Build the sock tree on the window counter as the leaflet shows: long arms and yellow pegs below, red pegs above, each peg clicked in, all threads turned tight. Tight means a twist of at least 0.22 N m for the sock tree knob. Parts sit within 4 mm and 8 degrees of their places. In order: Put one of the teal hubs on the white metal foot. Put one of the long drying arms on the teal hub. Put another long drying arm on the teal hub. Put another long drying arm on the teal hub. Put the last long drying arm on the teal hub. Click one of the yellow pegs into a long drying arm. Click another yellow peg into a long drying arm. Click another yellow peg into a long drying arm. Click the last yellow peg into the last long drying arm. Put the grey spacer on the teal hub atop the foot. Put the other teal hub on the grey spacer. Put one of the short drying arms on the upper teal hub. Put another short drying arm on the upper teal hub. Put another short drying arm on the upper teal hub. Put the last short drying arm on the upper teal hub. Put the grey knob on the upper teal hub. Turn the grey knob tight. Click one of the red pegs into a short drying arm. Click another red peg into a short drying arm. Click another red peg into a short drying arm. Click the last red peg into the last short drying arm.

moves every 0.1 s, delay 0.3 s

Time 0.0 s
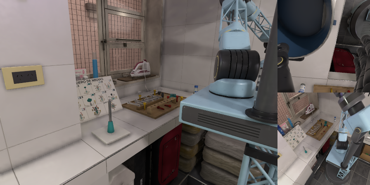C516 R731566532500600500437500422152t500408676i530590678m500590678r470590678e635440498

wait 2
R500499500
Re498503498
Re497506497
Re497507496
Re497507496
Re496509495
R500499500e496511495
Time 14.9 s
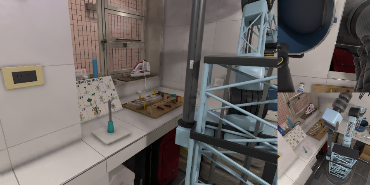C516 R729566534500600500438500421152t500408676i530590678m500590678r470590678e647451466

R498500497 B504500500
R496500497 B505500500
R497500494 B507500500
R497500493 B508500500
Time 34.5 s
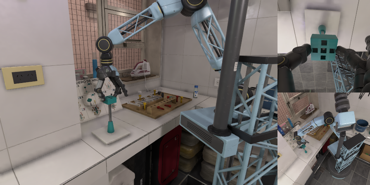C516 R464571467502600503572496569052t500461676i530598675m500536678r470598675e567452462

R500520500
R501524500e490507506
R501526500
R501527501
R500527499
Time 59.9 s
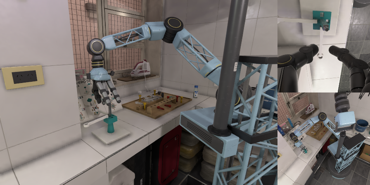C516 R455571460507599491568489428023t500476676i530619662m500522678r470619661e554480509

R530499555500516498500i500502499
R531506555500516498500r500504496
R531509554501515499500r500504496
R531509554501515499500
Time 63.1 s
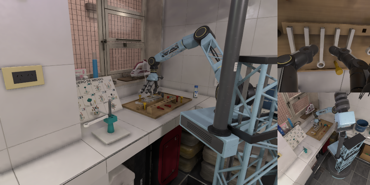C516 R539604608497599488432489427023t500476676i530625657m500522678r470621660e619487547

R500515499
R500524499
R500527500501500500500t500502500m500499500
R500523500t500505500m500495500
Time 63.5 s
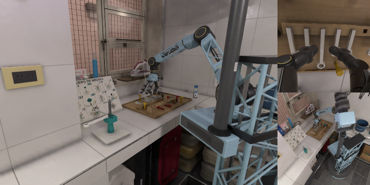C516 R539606607497599488432489427023t500476676i530625657m500522678r470624657e619487548

R500515499
R500507499t500505500m500495500
Rt500505500m500495500
Rt500505500m500495500
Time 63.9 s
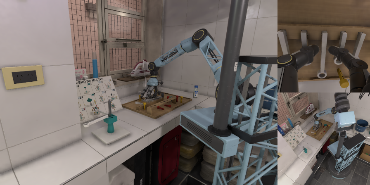C516 R539616607497599488432490427018t500478676i530625657m500520678r470625657e618491550

R501500500t500505500m500495500
Rt500501499m500499499
R500499500t500507496i500497503m500487494r500497503
R500496500t500515493i500493506m500476488r500493506
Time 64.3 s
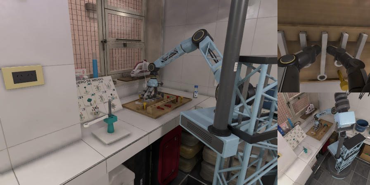C516 R539617607497599489432490427009t500483676i530625657m500515678r470625657e618492551

R499491500t500520491i500493506m500469484r500493506
R499483500t500519491i500492506m500471485r500492506
R499476500t500519491i500492506m500471485r500492506
R500471500i500492506r500492506e506490493
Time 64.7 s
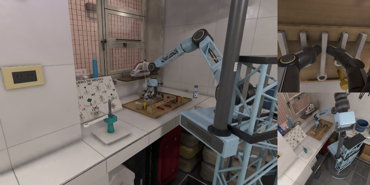C516 R539616607497599489432490427005t500485675i530621660m500513677r470621661e618492551

R500471500i500492505r500492505e506490494
R500478501i500492505r500492505e503492495
R500486500i500492505r500492505e501495496
R500494500i500492505r500492505e500498498
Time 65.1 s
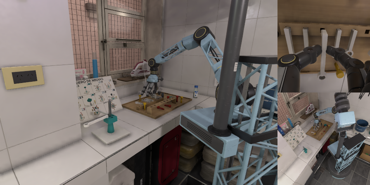C516 R538606607497599489432490427005t500485675i530612667m500513677r470612667e619488548

hold
hold
hold
R499494498500501500500
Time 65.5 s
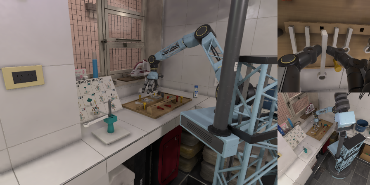C516 R539600607497599489432490427005t500485675i530602673m500513677r470602673e620485546

R497489493500503500500
R491488480501507500500
R484491467501511499500
R477492454501516498500
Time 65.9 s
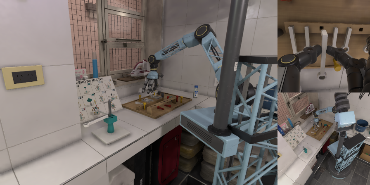C516 R538599607497599489431490428005t500485675i530600675m500513677r470600674e620485546

R473492446501519499500
R472491442502520499500
R472491441502521499500
R471491441501521499500
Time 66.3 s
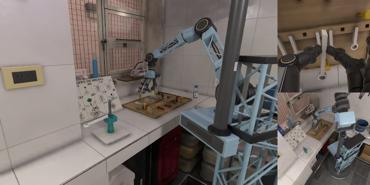C516 R530595591497600491419492442005t500485675i530600675m500513677r470600675e616476538

R472492441501520499500
R472492441501520500500
R471492441501521500500
R471492441501521500500
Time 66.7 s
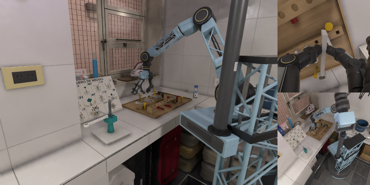C516 R518592566496600495405495470005t500485675i530600675m500513677r470600675e607463522

R472493441501520500500
R472494441501520500500e483490471
R471494442501521501500
R471495442501521501500
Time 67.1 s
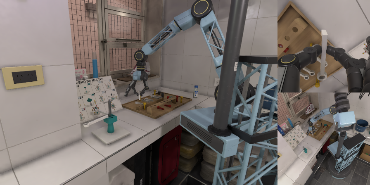C516 R506589541496600499400496501005t500485675i530600675m500513677r470600675e598455507

R471495441501520501500
R472496441501520501500
R473496444501520502500
R473496444501519502500
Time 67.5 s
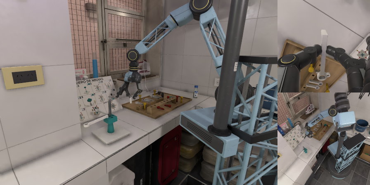C516 R493586516495600502405495532005t500485675i530600675m500513677r470600675e590451493

R473497445500519502500
R476500451500517502500
R480502459501514502500
R488507473501509501500
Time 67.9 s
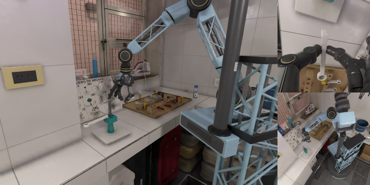C516 R481585491495600506419492558005t500485675i530600675m500513677r470600675e581450482

R494512488500504501500
R499510498
R501504500
hold
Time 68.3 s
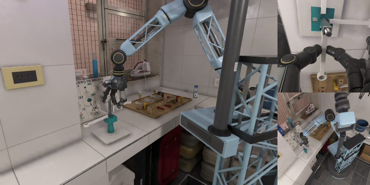C516 R474587476494600508431490571005t500485675i530600675m500513677r470600675e573452474

hold
R500500501
hold
R500501500500500499500
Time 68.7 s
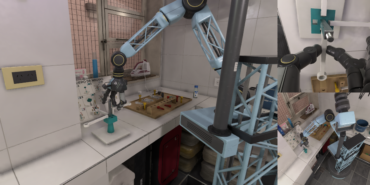C516 R474589476494600508431490572005t500485675i530600675m500513677r470600675e572452474

R500504499500500498500
R500506499500500497500
R500505499
R500505500
R500506500
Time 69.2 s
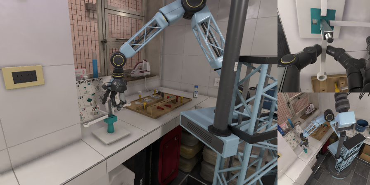C516 R474590476495600507431491572005t500485675i530600675m500513677r470600675e571453475

R500507500
R500510500
R501511500
R501511500
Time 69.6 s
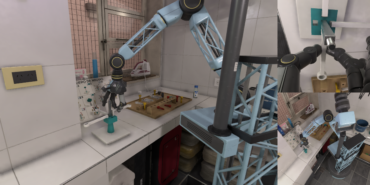C516 R474592476497600507431493572005t500485675i530600675m500513677r470600675e569454475

R501509500
hold
hold
hold
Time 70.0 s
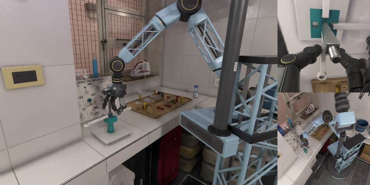C516 R474597476497600507431493572005t500485675i530600675m500513677r470600675e566456476

R500500500
Rt500516493m500475488r500499500
Rt500507498m500489496
R501498500t500499500m500500501r500501500
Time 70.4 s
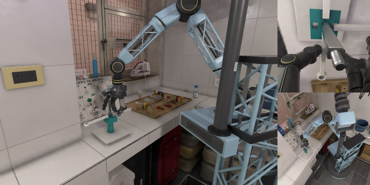C516 R474598476497600507431493572005t500485675i530600675m500513677r470600675e566456476

Rm500501500r500501500
R500499500
Rt500500499m500500499
Rt500498499m500501499
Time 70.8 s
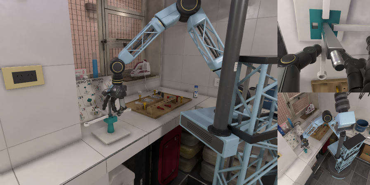C516 R474598476497600507431493572006t500484676i530600675m500514678r470599675e566456476

R501494500t500494500i500506497m500505500r500506497
R501487501t500492500i500514491m500507500r500513492
R504477508499498500500t500495501i500514491m500505501r500517489
R509469518499495500500i500511492r500511492
